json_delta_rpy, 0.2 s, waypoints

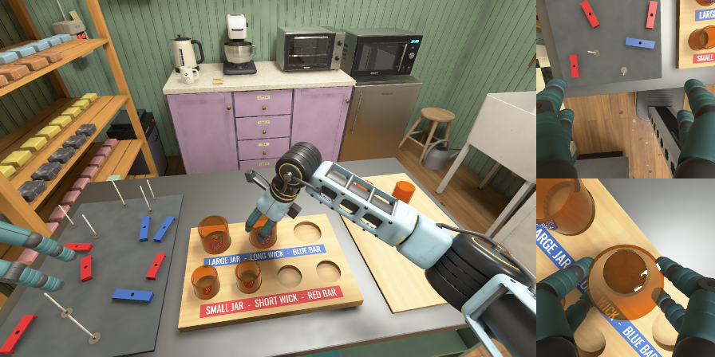R 548 -9 83, 20 29 -93, 82 -57 0, 57, tips 19 -37 131, 19 36 131, -19 36 131, -19 -37 131. L 322 321 266, 21 0 -98, 0 -100 0, 112, tips 19 66 131, 19 -66 131, -19 -66 131, -19 66 131. Base. Camera 140 -2 548, 78 -3 -62, -4 -100 0

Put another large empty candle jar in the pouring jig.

{"right": {"position": {"x": 0.0, "y": 0.1, "z": -5.1}, "grip": 0.38, "thumb": {"thumb_x": -0.7, "thumb_y": 17.0, "thumb_z": -2.2}, "index": {"index_x": 1.0, "index_y": -28.0, "index_z": -7.0}, "middle": {"middle_x": 1.0, "middle_y": -28.0, "middle_z": -7.0}, "ring": {"ring_x": 1.0, "ring_y": 28.0, "ring_z": -7.0}}, "left": {"position": {"x": -0.1, "y": -0.2, "z": 0.1}, "rotation": {"roll": 0.1, "pitch": 0.0, "yaw": 0.0}}, "base": {"forward": -0.2, "left": 0.2, "turn_left": 0.0}}
